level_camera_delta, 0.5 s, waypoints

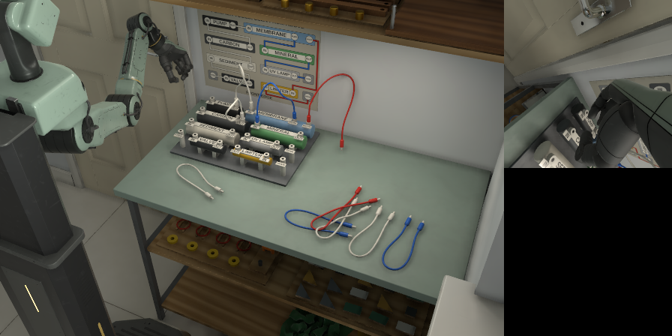R -305 1064 1753, 34 83 -44, 41 29 86, 14, tips 22 33 128, 23 80 131, 8 53 90, -13 48 80. Base. Camera 1249, -3 65 76, 100 4 0

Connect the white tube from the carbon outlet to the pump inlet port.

R663492386506524452499t500501500i500499500m500500500r500500500
